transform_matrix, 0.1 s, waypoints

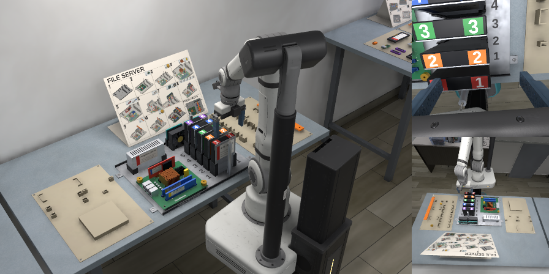R 362 -141 175, 1 1 -100, -12 -99 -1, 110. Base. Camera -610 945 1208, 57 -57 -59, -71 -70 -1
matrix: 0.992 -0.123 0.006 0.362 -0.123 -0.992 0.008 -0.141 0.005 -0.008 -1.000 0.175; gripper: 0.110
base: 0.000 0.000 0.000

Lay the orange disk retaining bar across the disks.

matrix: 0.992 -0.128 0.004 0.369 -0.128 -0.992 0.009 -0.191 0.003 -0.009 -1.000 0.175; gripper: 0.070
